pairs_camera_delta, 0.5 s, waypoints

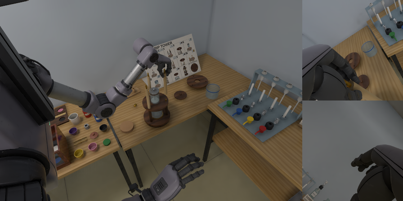R 122 237 587, 84 7 53, 26 -92 -30, 96, tips 15 -12 123, 26 105 124, 5 106 125, -16 106 122, -40 102 103. L 73 -141 966, 10 71 69, -78 49 -39, 9, tips 15 -35 124, 22 -60 125, 5 -59 125, -12 -43 55, -28 -40 51. Base. Camera 925, -10 -72 -69

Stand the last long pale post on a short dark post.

R: position x=+0 y=+0 z=+0 rotation rx=+0.1 ry=-0.1 rz=+0.1 | L: position x=+1 y=+17 z=+17 rotation rx=-0.1 ry=+0.4 rz=+0.3 grip=-9 thumb thumb_x=+2 thumb_y=-19 thumb_z=-7 index index_x=-1 index_y=+9 index_z=-4 middle middle_x=+0 middle_y=+11 middle_z=-5 ring ring_x=+0 ring_y=+1 ring_z=+1 little little_x=+0 little_y=+0 little_z=+0 | base forward=+0 left=+0 turn_left=+0.0
